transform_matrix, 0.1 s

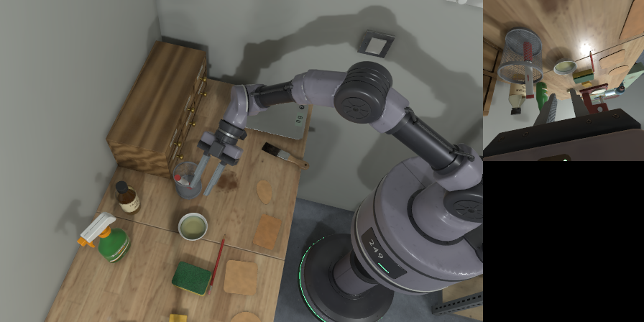R 516 -394 149, 72 37 -59, -49 87 -4, 32. Camera 699 5 1069, -30 -39 -87, -85 52 6
matrix: -0.501 -0.486 0.716 0.516 -0.320 0.873 0.369 -0.394 -0.804 -0.044 -0.593 0.149; gripper: 0.032

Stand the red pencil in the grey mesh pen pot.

matrix: -0.540 -0.571 0.618 0.515 -0.411 0.820 0.399 -0.347 -0.734 -0.039 -0.678 0.127
